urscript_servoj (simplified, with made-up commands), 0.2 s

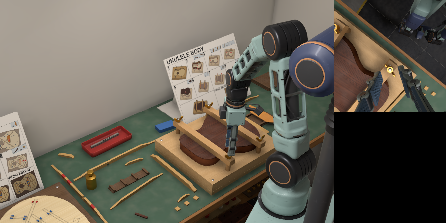R joints 18 10 -24 133 7 38 101, 283 -217 116, 0 0 -100, -52 85 0, 39. Torso joints 427. Base. Camera -154 1111 1216, 38 -73 -57, -88 -47 1
servoj([0.3174, 0.1775, -0.4196, 2.3147, 0.1210, 0.6719, 1.7700])
rq_move(184)
set_torso([0.427])
set_base([0.000, 0.000, 0.0000])

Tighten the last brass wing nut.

servoj([0.3319, 0.1191, -0.4149, 2.2875, 0.0747, 0.7506, 1.6186])
rq_move(116)
